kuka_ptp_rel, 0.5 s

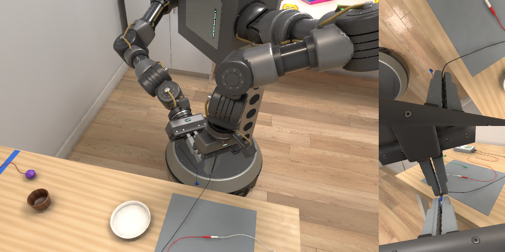R joints 65 -22 -84 72 -22 -17 -123, 400 414 74, 8 94 -34, 99 -2 16, 4. L joints -27 120 17 129 -59 4 53, 401 458 74, 17 3 -99, 99 -3 17, 4. Torso joints 585. Camera 690 799 682, -38 -59 -71, -85 53 2

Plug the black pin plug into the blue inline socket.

R: PTP_REL {A1 0.00, A2 0.05, A3 0.01, A4 0.09, A5 0.00, A6 -0.02, A7 0.01}
R: GRIP(0.0)
L: PTP_REL {A1 -0.14, A2 0.66, A3 0.47, A4 0.54, A5 0.17, A6 0.16, A7 1.04}
L: GRIP(0.0)
